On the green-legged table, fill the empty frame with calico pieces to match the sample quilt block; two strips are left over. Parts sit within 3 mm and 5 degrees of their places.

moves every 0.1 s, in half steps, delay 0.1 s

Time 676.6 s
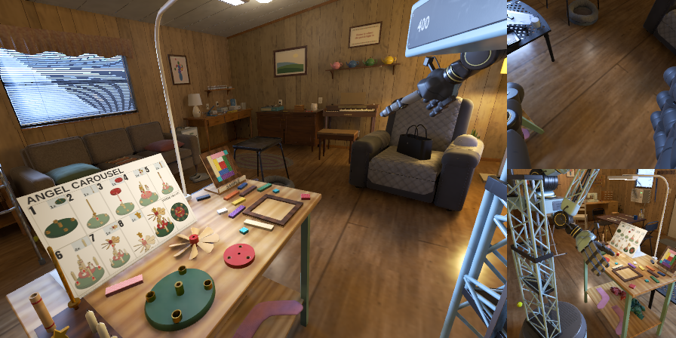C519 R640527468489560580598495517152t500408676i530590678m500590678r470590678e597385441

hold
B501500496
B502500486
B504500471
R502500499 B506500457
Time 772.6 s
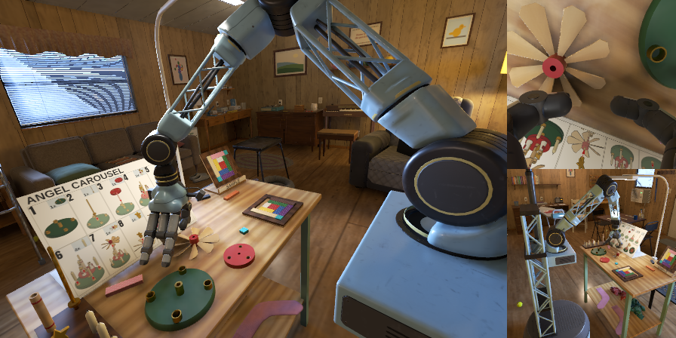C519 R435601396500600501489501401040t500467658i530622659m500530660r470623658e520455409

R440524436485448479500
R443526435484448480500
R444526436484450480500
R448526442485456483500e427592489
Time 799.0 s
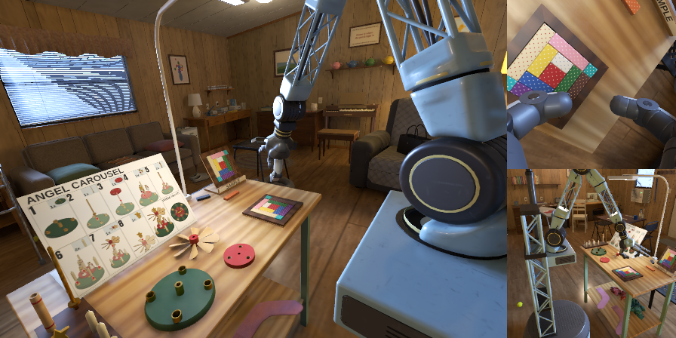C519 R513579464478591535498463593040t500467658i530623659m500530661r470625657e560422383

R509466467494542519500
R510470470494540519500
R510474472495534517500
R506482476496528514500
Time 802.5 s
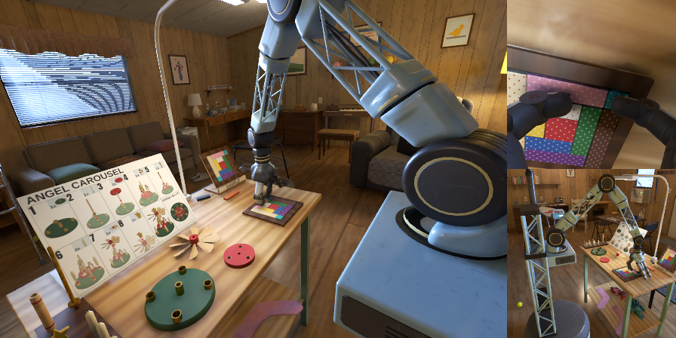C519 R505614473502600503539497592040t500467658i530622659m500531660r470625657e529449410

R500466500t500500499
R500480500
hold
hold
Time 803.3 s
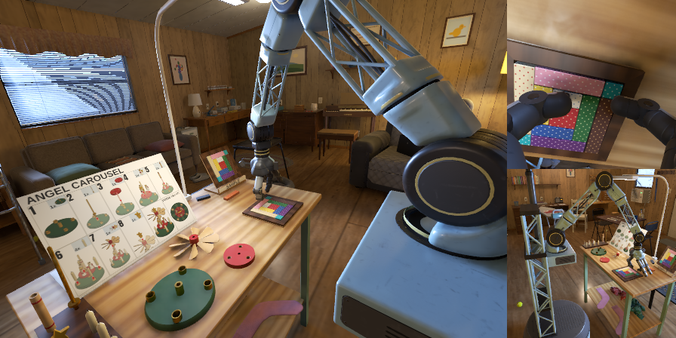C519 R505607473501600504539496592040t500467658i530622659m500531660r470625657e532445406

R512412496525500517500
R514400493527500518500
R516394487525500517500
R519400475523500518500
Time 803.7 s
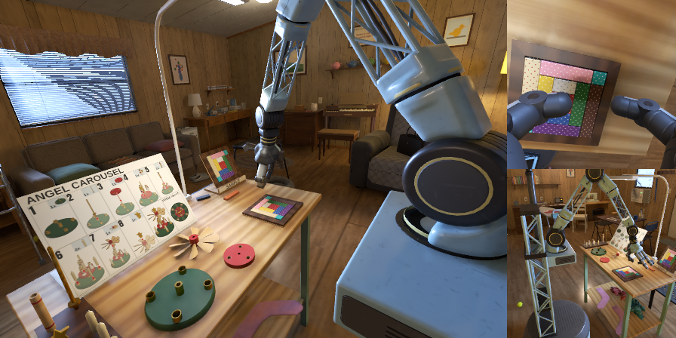C519 R507590472489597522540484590041t500467658i530622659m500531660r470625657e544431393

R522408462521502517500
R527432444518502514500
R529458434513500510500
R528490442507500505500
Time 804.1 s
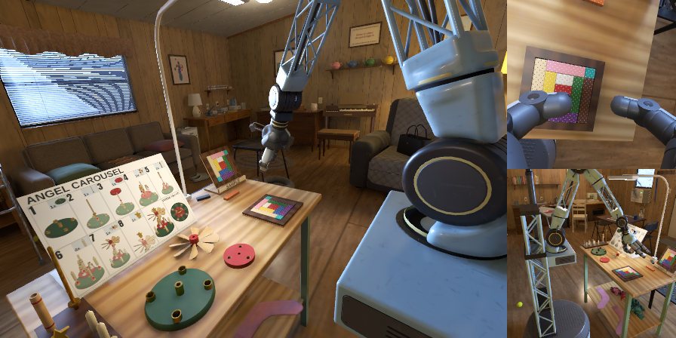C519 R511571465478591537544475587041t500467658i530622659m500531660r470625657e560419374

R522508457503500503500
R510512476
R504506491
hold
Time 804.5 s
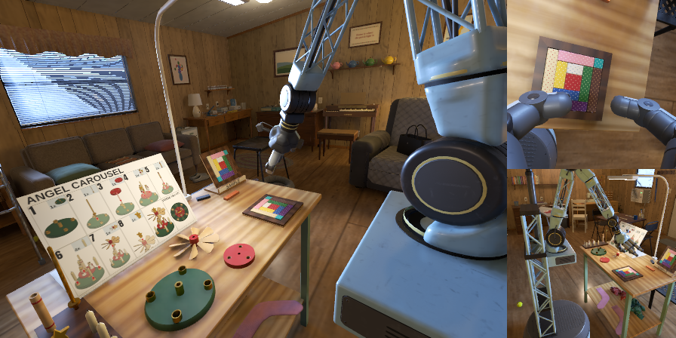C519 R516571456476588540544473586041t500467658i530622659m500531660r470625657e567416368

hold
R500500500
hold
hold
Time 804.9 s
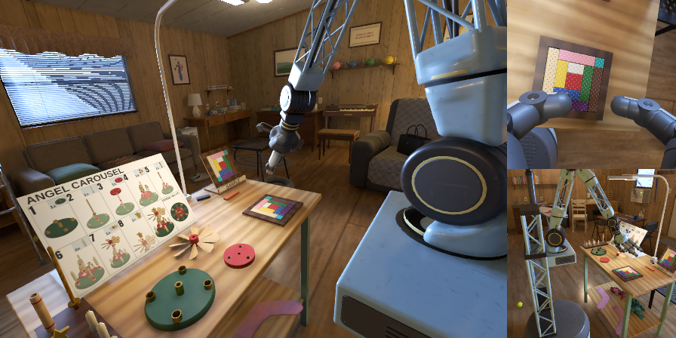C519 R516571455476588540544473586041t500467658i530622659m500531660r470625657e567416368

hold
hold
hold
hold
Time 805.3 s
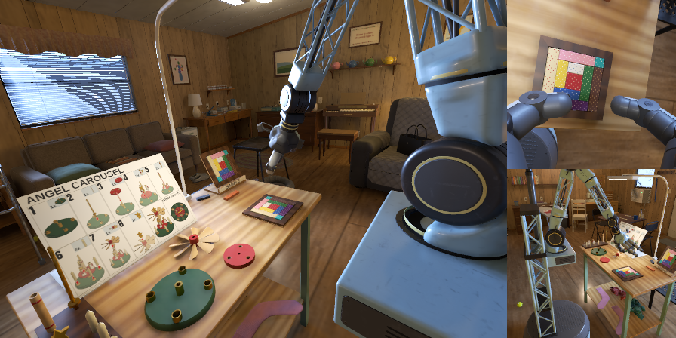C519 R516571455476588540544474586041t500467658i530622659m500531660r470625657e567416368

hold
hold
hold
hold
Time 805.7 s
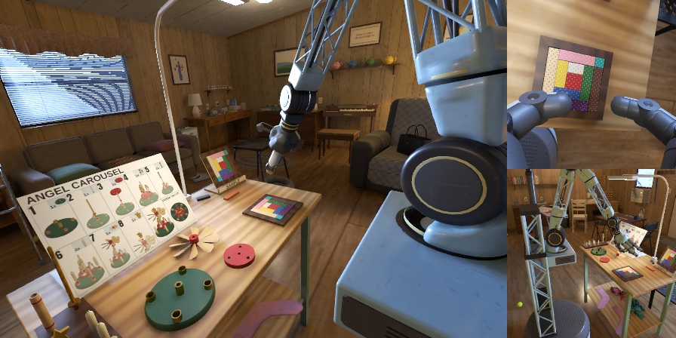C519 R516571455476588540544474586041t500467658i530622659m500531660r470625657e567416368

done
